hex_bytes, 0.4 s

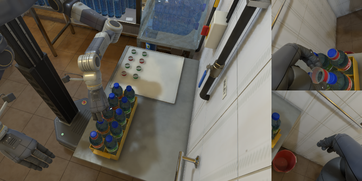R -347 638 180, 0 100 0, 92 0 -40, 96, tips 15 -12 123, 21 106 124, 4 106 125, -13 107 122, -28 104 102. L -172 724 367, -1 100 0, -23 0 97, 29, tips 15 -24 124, 24 -67 125, 6 -69 126, -11 -43 56, -22 -42 51. Base. Camera 995, -1 83 56, 100 1 0

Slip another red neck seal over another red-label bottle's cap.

80080080080080080000080080080080080080080080080080080080080080080080E7E48447F57F4820D9A80083080F7F87F280C8017EF80980281081D800800800800800800
